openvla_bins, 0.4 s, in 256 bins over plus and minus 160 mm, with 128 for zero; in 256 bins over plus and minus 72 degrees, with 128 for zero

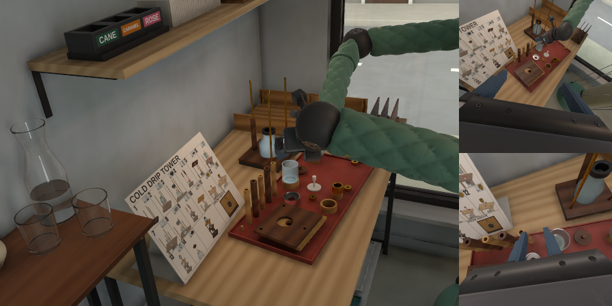R 186 3 1529, -54 47 70, 52 -46 72, 32. L 172 -12 1013, 4 19 98, 100 -9 -2, 110. Camera 927, -9 -87 -49

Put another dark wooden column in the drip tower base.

104 163 67 128 128 128 75 128 128 128 128 128 128 255
